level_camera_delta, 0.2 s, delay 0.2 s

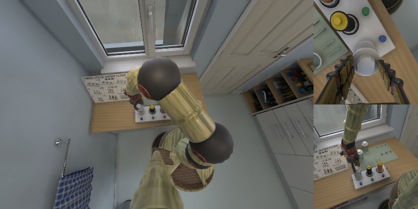R -153 854 316, 0 100 0, -45 0 -89, 53. Camera 1065, 0 93 36, 100 0 0

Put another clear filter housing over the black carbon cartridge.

R500490499500501500503
